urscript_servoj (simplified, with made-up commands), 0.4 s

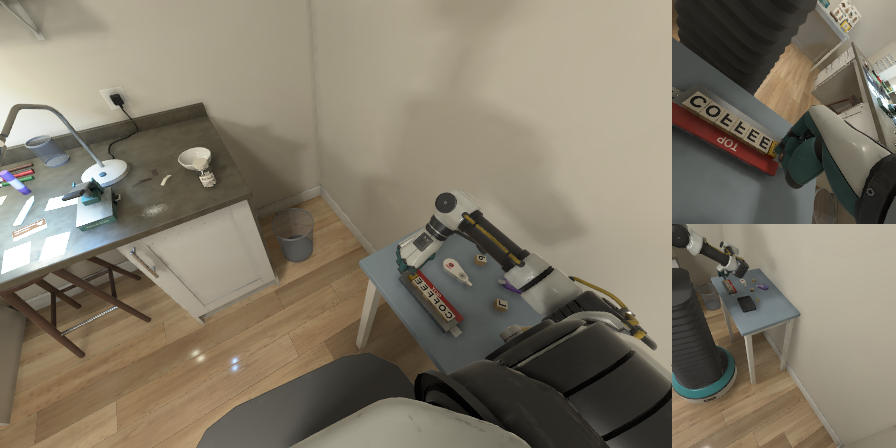R joints -3 52 102 89 -92 -87, 314 -365 879, 1 0 -100, -14 99 0, 0, tips 20 42 81, 18 42 122, 6 43 75, -10 40 66, -22 39 59. Torso joints 421. Base. Head -23 50. Camera 62 -30 1520, 59 -25 -77, -39 -92 0
servoj([-0.0506, 0.9106, 1.7722, 1.5571, -1.6105, -1.5240])
rq_move(255)
set_thumb([0.020, 0.042, 0.081])
set_index([0.018, 0.042, 0.122])
set_middle([0.006, 0.043, 0.075])
set_ring([-0.010, 0.040, 0.066])
set_little([-0.022, 0.039, 0.059])
set_torso([0.421])
set_base([0.000, 0.000, 0.0000])
set_head([-0.4007, 0.8675])

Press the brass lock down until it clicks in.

servoj([-0.0584, 0.9095, 1.7615, 1.5558, -1.6076, -1.5317])
set_thumb([0.021, 0.044, 0.080])
set_index([0.016, 0.054, 0.126])
set_torso([0.420])
set_base([0.000, 0.000, 0.0001])
